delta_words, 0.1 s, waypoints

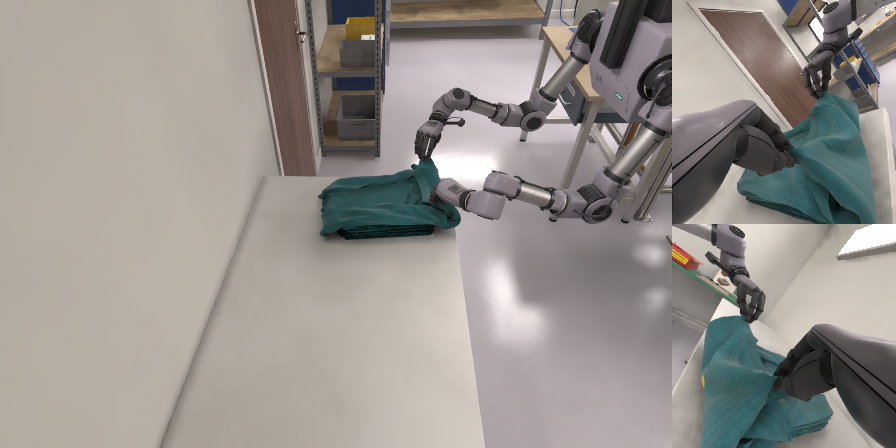R 274 921 1347, -27 84 -47, -43 -54 -73, 0, tips 13 40 125, 21 52 126, 5 54 127, -11 47 122, -28 48 110. L 280 920 1107, -30 84 45, 46 54 -70, 0, tips 14 -40 125, 21 -55 127, 5 -54 127, -11 -47 122, -28 -48 109. Base. Camera 1868, -4 67 74, 100 6 0

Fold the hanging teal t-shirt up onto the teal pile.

R left 27 down 18 near 2 tipaway 1 tipright 1t509545472i498472485m500484491r500500500l500500500 L left 27 down 18 tipnear 1t508453471i498528485m500517490r499500500l500500500 B499500500
